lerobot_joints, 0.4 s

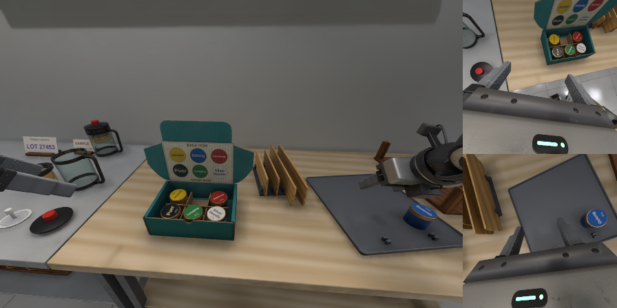R joints 96 89 -90 122 -112 69 46, 447 -397 134, 59 -9 -81, -16 -99 0, 68. L joints 25 76 13 130 -84 88 13, 380 294 237, 55 -32 -77, -50 -86 0, 110. Torso joints 316. Base. Camera 131 -5 416, 87 -5 -49, -5 -100 0
{"right_j1.pos": 96.3, "right_j2.pos": 89.0, "right_j3.pos": -89.7, "right_j4.pos": 122.2, "right_j5.pos": -111.6, "right_j6.pos": 68.9, "right_j7.pos": 46.0, "right_grip.pos": 62, "left_j1.pos": 25.0, "left_j2.pos": 76.4, "left_j3.pos": 12.8, "left_j4.pos": 129.7, "left_j5.pos": -84.3, "left_j6.pos": 88.4, "left_j7.pos": 13.1, "left_grip.pos": 100, "t1.pos": 316.5, "forward.pos": 0.0, "left.pos": 0.0, "turn_left.pos": 0.0}

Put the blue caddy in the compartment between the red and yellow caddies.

{"right_j1.pos": 93.4, "right_j2.pos": 95.5, "right_j3.pos": -88.1, "right_j4.pos": 114.1, "right_j5.pos": -114.7, "right_j6.pos": 68.7, "right_j7.pos": 47.8, "right_grip.pos": 62, "left_j1.pos": 25.0, "left_j2.pos": 76.5, "left_j3.pos": 12.8, "left_j4.pos": 129.7, "left_j5.pos": -84.2, "left_j6.pos": 88.4, "left_j7.pos": 13.1, "left_grip.pos": 100, "t1.pos": 316.4, "forward.pos": -0.1, "left.pos": 0.0, "turn_left.pos": 0.0}
